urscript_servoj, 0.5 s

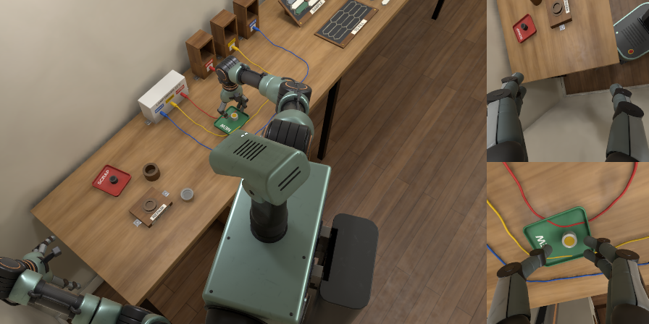R joints 2 57 59 60 -76 102, 369 -666 56, 0 0 -100, -62 -78 0, 48, tips 0 -33 146, 12 32 147, -12 32 147. L joints 44 -5 74 24 -112 -26, 615 98 253, 3 -43 -90, -77 57 -30, 126, tips 0 75 145, 12 -74 147, -12 -74 147. Torso joints 867. Base. Camera -25 295 1368, 19 -49 -85, -96 -28 -5
servoj([0.0415, 0.9963, 1.0271, 1.0484, -1.3197, 1.7739]) # right
rq_move(159) # right
set_thumb([0.000, -0.033, 0.146]) # right
set_index([0.012, 0.032, 0.147]) # right
set_middle([-0.012, 0.032, 0.147]) # right
servoj([0.7597, -0.0843, 1.2913, 0.4170, -1.9592, -0.4585]) # left
rq_move(0) # left
set_thumb([0.000, 0.075, 0.145]) # left
set_index([0.012, -0.074, 0.147]) # left
set_middle([-0.012, -0.074, 0.147]) # left
set_torso([0.867])
set_base([0.000, 0.000, 0.0000])

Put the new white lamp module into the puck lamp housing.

servoj([0.1057, 0.9314, 0.9288, 0.9793, -1.2936, 1.7158]) # right
rq_move(198) # right
set_thumb([0.000, -0.022, 0.146]) # right
set_index([0.012, 0.023, 0.147]) # right
set_middle([-0.012, 0.021, 0.147]) # right
servoj([0.7592, -0.0843, 1.2927, 0.4171, -1.9598, -0.4583]) # left
